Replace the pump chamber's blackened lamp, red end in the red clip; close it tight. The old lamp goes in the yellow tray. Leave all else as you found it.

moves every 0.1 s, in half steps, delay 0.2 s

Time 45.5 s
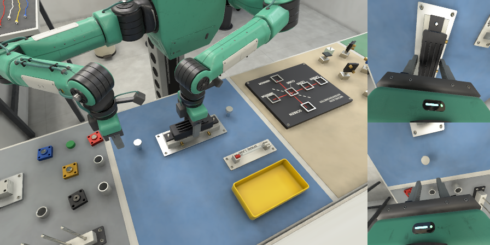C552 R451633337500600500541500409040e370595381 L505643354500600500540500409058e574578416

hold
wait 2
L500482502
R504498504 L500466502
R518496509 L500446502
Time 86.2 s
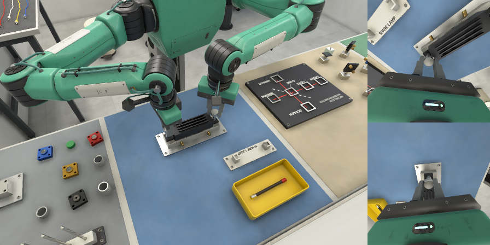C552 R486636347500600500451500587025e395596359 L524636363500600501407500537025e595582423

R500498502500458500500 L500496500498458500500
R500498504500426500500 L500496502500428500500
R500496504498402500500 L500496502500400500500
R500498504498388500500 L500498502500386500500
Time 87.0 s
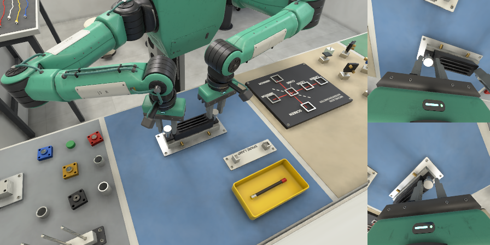C552 R486636347500600500400500495031e395597359 L524636362500600500426500432032e595579423

R500498502500384500500 L500498502500384500500
R500498502500384500500e502498498 L500498504498384500500e496482502
R500498504500384500500 L502498504498384500500
R500496504498384500500 L502498504500384500500
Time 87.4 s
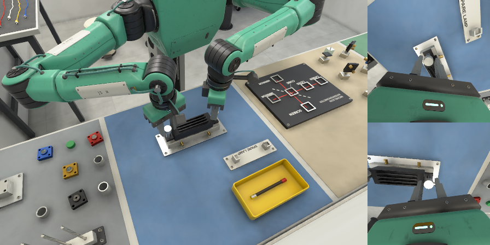C552 R486636347500600500446500416031e395598359 L524636363500600500512500401032e594576424

R500498504500386500500 L500498502500386500500
R500498502500384500500 L500498502500384500500
R500498502500384500500e502498500 L500498504500384500500e490476502
R502498504498384500500 L502498504500384498500
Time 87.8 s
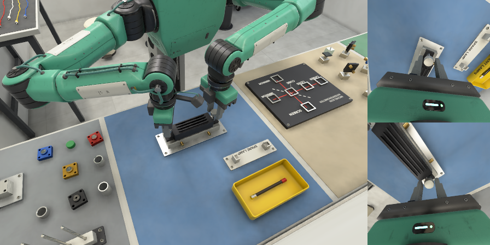C552 R486636347500600500526500403031e396598359 L524636363500600500581501442032e593572424

R502496504498384498500 L500498504500384498500
R500496504500384498500 L500496502498384500500
R500498502500384500500 L500498502498384500500
R500498502498384500500e500498500 L502498504500384500500
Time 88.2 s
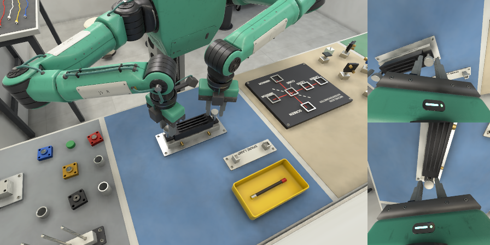C552 R486636348500600500584500446031e395598359 L524636363500600500599500511032e591566425

R502498504498386500500 L502498504500386500500
R500498504500384500500 L500496504500384498500
R500498504500384500500 L500500504500384498500
R500498502500384500500 L500498502498384500500
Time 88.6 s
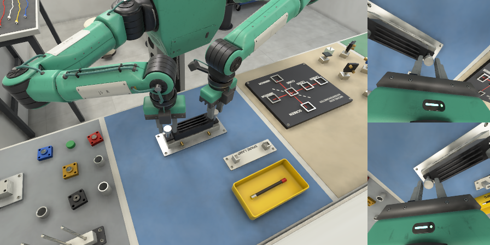C552 R487636348500600500597500525031e396598359 L524636363500600500559500581032e589560426

R500498504500392500500 L500498504500392500500
R502496504500430500500e502496498 L500496504500430500500
R500496502500472498500 L500498502500472500500e488494501
hold
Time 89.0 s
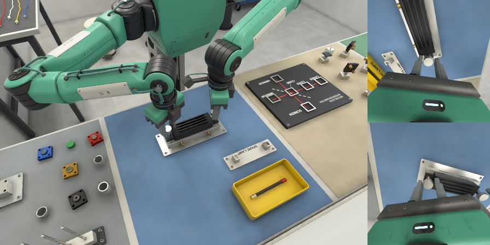C552 R487636348500600500557500582031e396599359 L524636363500600500492500600032e586555427

R500498502
hold
hold
R500498504500520502489 L500498502500520500489
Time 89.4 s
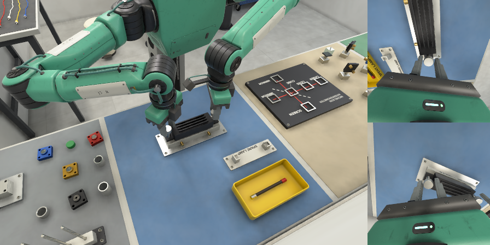C552 R486636348501600500555499584031e395598359 L524636363500600500489500599032e586554428

R500498504500542502500 L500498502500542500500
R502498506500574500500 L502498504500574500500
R502498504500600500500 L502498504500600500500
R502498504500614500500 L502498504500614500500
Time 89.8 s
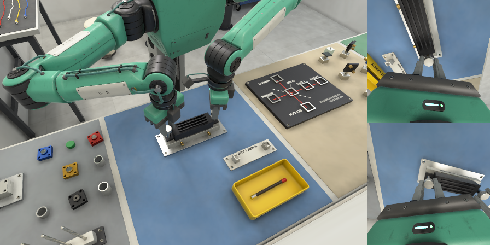C552 R486636347500600500576500565024e396598359 L524636363500600500518500598025e587557427

R500498504500616500500 L502498502500616502500
R500498504500618500500e500496500 L500498502500616502500
R500498504500616500500 L500498502500616502500
R500498504500616500500 L500498502500616500500
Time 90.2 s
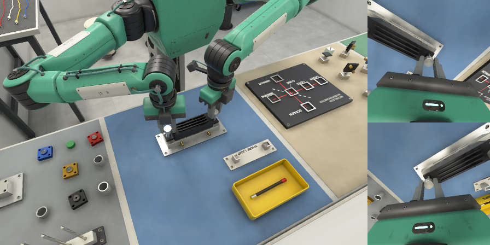C552 R486636347500600500597500477024e395598359 L524636363500600500590500545025e590563426

R500498504500616500500 L500498502500616500500
R500498504502616500500e502496498 L500498502500616502500e502518494
R500498504502614500500 L500498502500616502500e506524496
R500498504502616500500 L500496502500616502500
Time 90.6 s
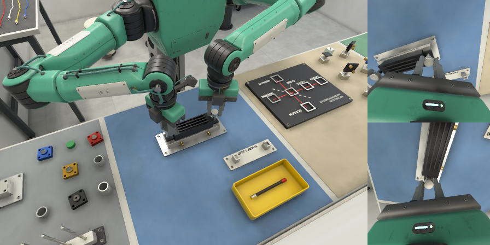C552 R486636347500600500548499412024e395598359 L524636363500600500593500463025e592568425

R500498504502616502500 L500496502500614502500
R500498504502616502500 L500496502500616502500
R500498504502616502500e500494498 L500496502500616500500
R500498504500616500500 L500496502500616500500
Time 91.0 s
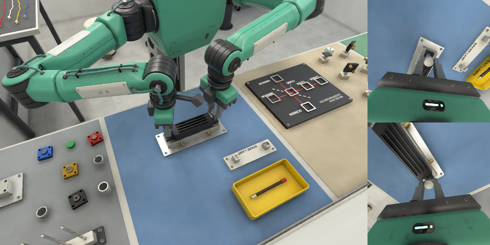C552 R486636347500600500467500405024e396598359 L524636363500600500535500406025e594573424

R498498504500616500500 L498496502500616502500
R498498504502616500500 L498496502502616502500
R500498504502616500500 L498496502502616500500
R500498504502616500500 L498496502500614500500
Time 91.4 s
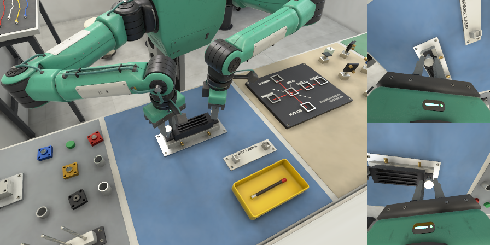C552 R486636347500600500412500452024e395597359 L524636363500600500463500407025e595578423

R500498504500616500500e502494498 L498496502500618500500
R500498504500614500500 L500496502500616500500
R500498504500618500500 L500496502500618500500
R500498504502618500500 L498496502502616500500
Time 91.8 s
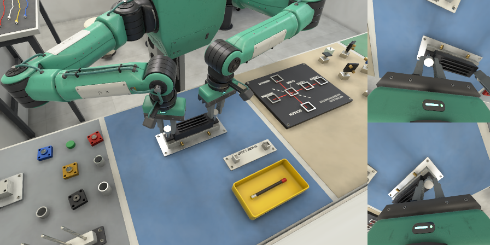C552 R486636347500600500409500542024e395597359 L524636363500600500403500475025e595581423

R500498504502608500500 L500496502502608500500e496508496
R500498504500570500500 L500496502500570500500
hold
L500496502500504502500
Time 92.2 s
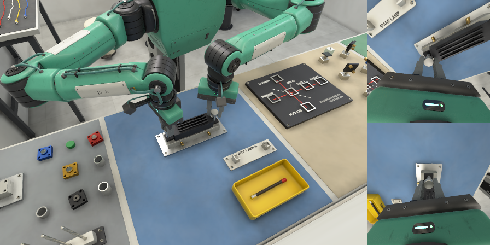C552 R486636347500600500449500586024e395596359 L524636363500600500406500534025e595583423

R500498502500500500500
hold
R500498502500496500510 L500496502500496500510
R500498502500480500507 L500496502500480500507
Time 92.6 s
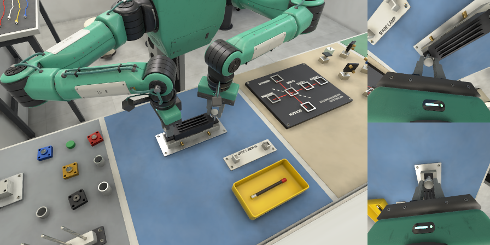C552 R486636347500600500451500587024e395597359 L524636363500600500407500536025e595583423

R500498504500458500500 L498498504500460500500
R500498504500428500500 L500500504498428500500
R502498504500400500500 L500498504498400500500
R502498502500388500500e504496496 L500498504500386500500
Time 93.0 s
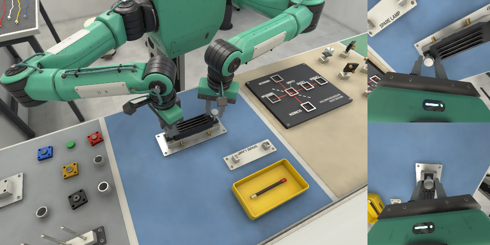C552 R486636347500600500428500569031e395597359 L524636363500600500400500508032e595582423

R500496502498386500500 L500498504500384500500e494482500
R500496502498384500500 L500498502500384500500
R500498504500384500500 L500496502498386500500
R500500504500384500500 L502500504498386500500
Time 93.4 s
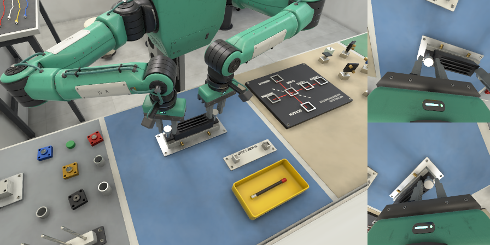C552 R486636347500600500401500484031e395596359 L523636363500600500434500425032e595578423

R500498502500384500500 L502498504500384500500
R500496504500384500500 L500498504500382500500
R500496504500384500500 L500498502500384500500
R500498502498384500500e504498498 L500498502500384500500
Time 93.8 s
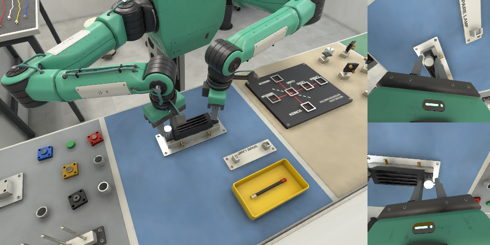C552 R486636347500600500437500422031e395598359 L524636363500600500501500400032e594576424

R500498502498384500500 L500498502500384498500
R502496504500386500500 L500498504498386498500
R500498504500384500500 L500496504498384500500e494474502
R500498502500382500500 L502498504498382500500
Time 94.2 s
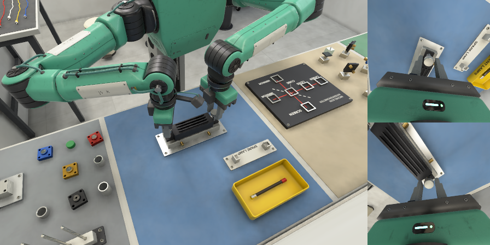C552 R486636347500600500515500401031e396598359 L523636363500600500575500433032e593572424

R500498502500384498500 L502498502500384500500
R502498504500386498500 L500498502500386500500
R500498504500386500500 L500498502500386500500
R500498504498384500500e504498498 L502498504500384498500
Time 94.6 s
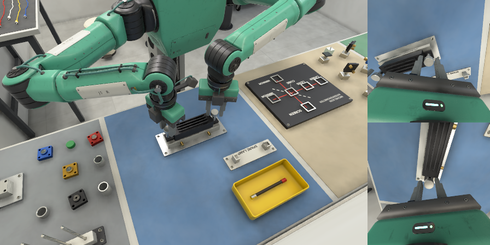C552 R486636348500600500584500445031e395598359 L524636363500600500599500511032e592567425

R502496502498384500500 L500498504500384498500e482472503
R500496502500384498500 L500498504498384500500
R500496504500384500500 L500496502498384500500
R500500504500384500500 L502500504500384500500
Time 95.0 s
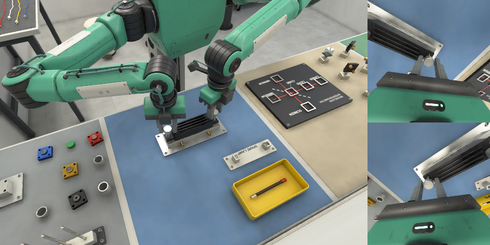C552 R487636348500600500597500525031e395597359 L524636363500600500558500581032e589561426

R502498502500392500500 L500498502500392500500
R500498502500430498500 L500498502500430500500
R500498502500472498500
L502498504500496500500
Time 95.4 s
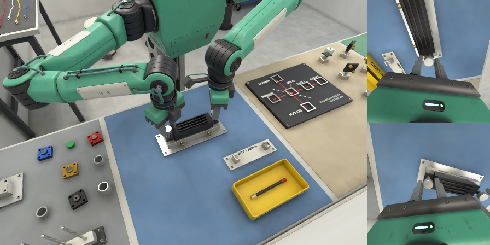C552 R486636348500600500557500582031e396599359 L524636363500600500491500600032e587556427

hold
hold
R500496504498514500489 L500498502500514500489
R500496504498532500500 L500498502500532500500
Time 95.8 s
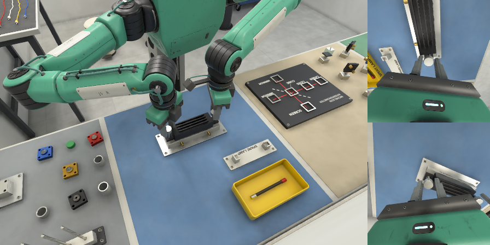C552 R487636348500600501556499583031e395599359 L524636363500600500490500600030e587556427

R500498504500564500500 L500498504500566500500
R502498506500596500500 L498498504500596500500
R502498504502612502500e500496498 L498498504500612500500
R500498504502614500500 L498498504500616502500
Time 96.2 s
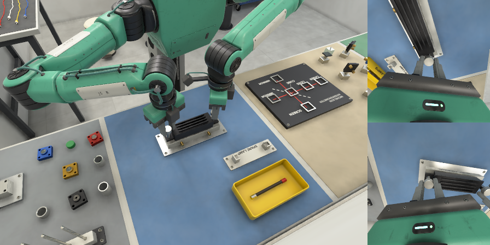C552 R486636347500600500590500544025e395599359 L524636363501600500542500591025e588559427

R500498504500614500500 L498498504500614502500
R500498504500616500500 L498498504502614502500
R500498504500614500500 L500496504502614500500
R500498504500614502500e502496498 L500496504500616500500
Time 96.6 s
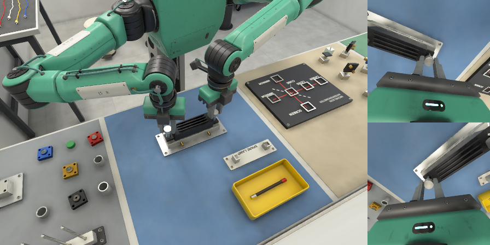C552 R486636347500600500596500473024e395599359 L524636362500600500591500541025e591565425

R500498504500616502500 L500496504500616502500
R500498504500614500500 L500496504500614502500
R500498504500614500500 L500496504500614500500
R500498504502616500500 L500496504500614500500
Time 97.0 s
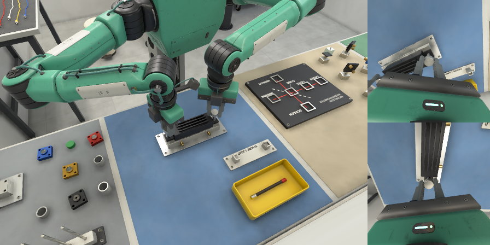C552 R486636347500600499546499411024e395598359 L524636363500600500592500460025e593570424

R500498504502614500500e502494498 L500496504502614500500
R500498504502614500500 L500496504502614500500e500522496
R500498504502614502500 L500496504502614502500
R500498504502614502500 L500496504500614502500
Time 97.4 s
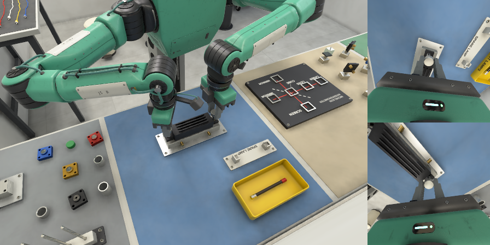C552 R486636347500600500456500410025e395597359 L524636363500600500523500403025e594575424

R500498504502616500500 L502496504500616500500
R500498504500614500500 L500496502500614500500
R500498504500616500500 L500496502500614500500
R500498504500614500500 L500496502500614500500
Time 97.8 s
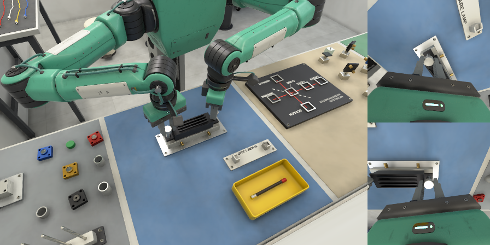C552 R486636347500600500407500462024e395597359 L524636363500600500453500412025e595579423

R500498504500614500500 L500496502502616500500
R500498504500614500500e502494498 L500496502502614500500
R500498504502616500500 L500496502500614500500e496510496
R500498502500612500500 L500496502500612500500
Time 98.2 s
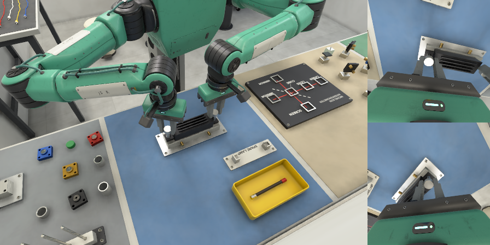C552 R486636347500600500414500551025e395597359 L524636363500600500401500484025e595582423

R500498502500592500500 L498496502500594500500
R500498502500570500500 L498498504500570500500
R500498502500554500500 L500498504500554500500
R500498502500544500500 L500498502500544500500
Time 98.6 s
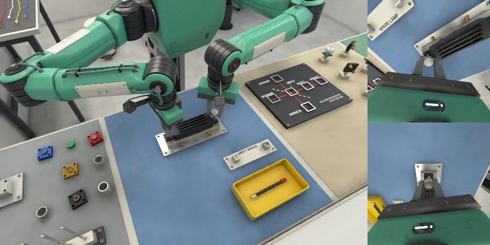C552 R486636347500600500454500589025e395596359 L524636363500600500408500539025e595583423

R500498502500528500500 L498498502500526500500
L498498502500510500500
L500498504
hold
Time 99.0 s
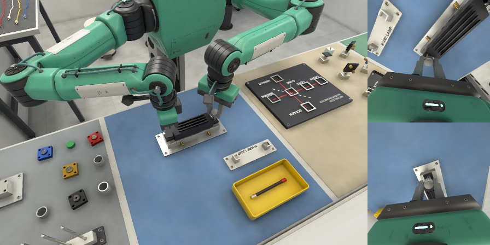C552 R486636347500600500473500596024e395597359 L524636363500600500418500557025e595584422

R500498502500498500510 L500498504500498500510
R500498502500482500507 L500498504500482500507
R500496502500460500500 L500498504500460500500
R500496502498428500500 L500498502500428500500
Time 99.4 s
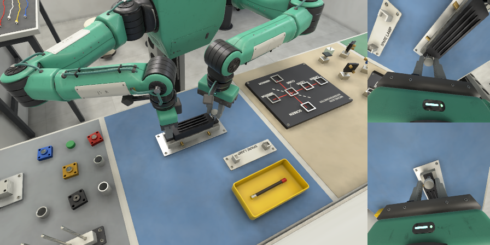C552 R486637347500600501469500595031e395597359 L524636363500600500415500553032e595584422

R502498504498400500500 L500498502498402500500
R500498504500386500500e504500498 L500498502498388500500
R500498504500392500500 L502498504500392500500
R500498502500432500500 L502498504500430500500
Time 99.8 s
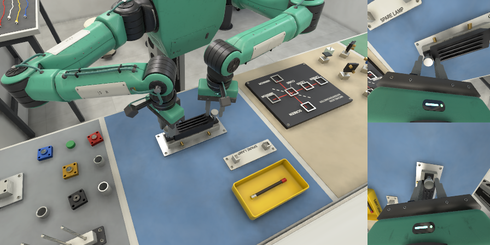C552 R486636347500600500413500549031e395597359 L524636363500600500402500483032e595582423

R500498502500472500500 L500498502500472500500
hold
hold
R500498504500514500489
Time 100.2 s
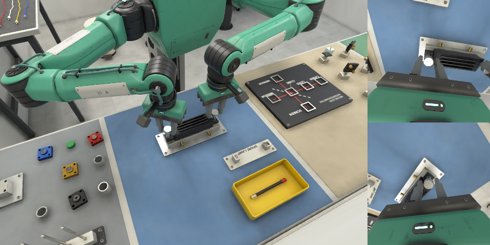C552 R486636347500600500404500529031e395597359 L524636363500600501408500462032e595581423

R500498504500530500500
R500498502500552500500
R500498502500564500500
R500498502500546502500
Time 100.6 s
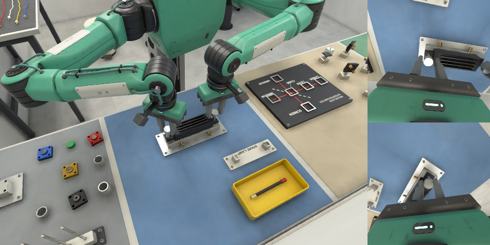C552 R486636347500600501412500547025e395597359 L524636363500600501408500462032e595581423

hold
R500498502498504500500
hold
hold
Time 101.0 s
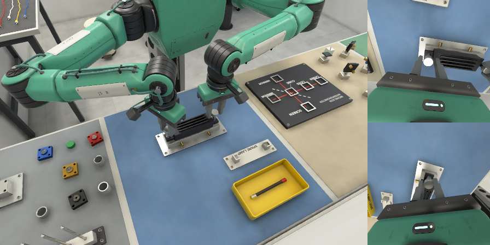C552 R486636347500600500423500564024e395597359 L524636363500600501407500462032e595581423

R500498502500502500510
R500498502500502500507
hold
hold
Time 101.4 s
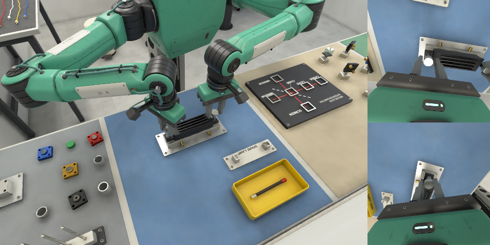C552 R486636347500600500423500564031e395597359 L524636363500600501407500462032e595581423

R502494504500500500509 L500494504498500500509
R502476504 L500478504
R500456504500498500524e504482498 L500456504500500500523e496472504
R494436502498496500500 L506436506500496500500
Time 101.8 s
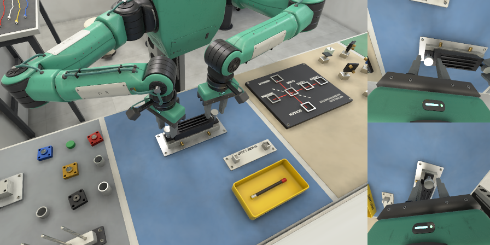C552 R486634347500600501423500564051e396597359 L524633363500600500407500462051e595581423

R486424501498492500522 L513426511500490500522
R468430498500480500500 L527430523500480500500
R452444494500470500518 L542444534500472500518
R444454495500466500500 L548456540500466500500
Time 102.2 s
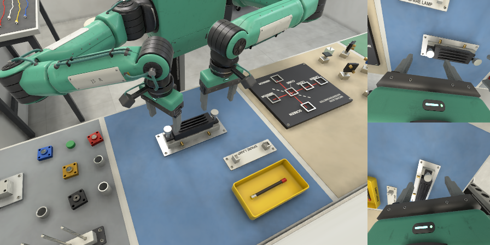C552 R483621347500600500419500558083e394592360 L526621365500600500411500455084e597572426

R444458495500466500508 L548460538500466500508
R454468496500472500500 L540470532500472500500
R468478498500480500500 L529478523500480500500
R484488499 L515488513500490500500
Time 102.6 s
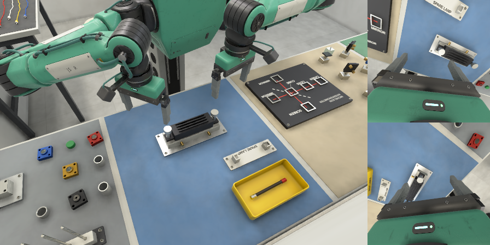C552 R471613345500600500407500536110e387592365 L536612372500600500424500435110e606567433

hold
R500498502500500502500
hold
hold
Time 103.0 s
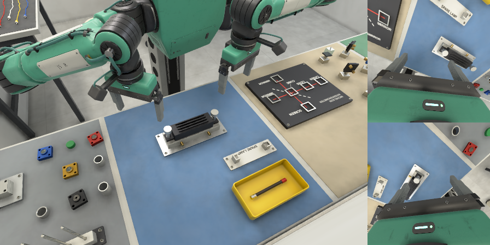C552 R470612344500600500406500534110e386591366 L537611373500600500426500433110e608567434

hold
hold
hold
hold
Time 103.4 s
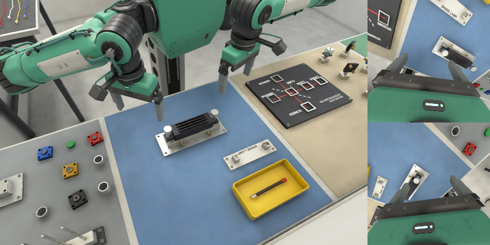C552 R470612344500600500406500534110e386591366 L537611373500600500426500433110e608567434

hold
hold
hold
hold
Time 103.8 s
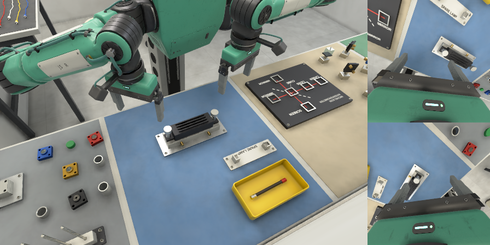C552 R470612344500600500406500534110e386591366 L537611373500600500426500433110e608567434

done
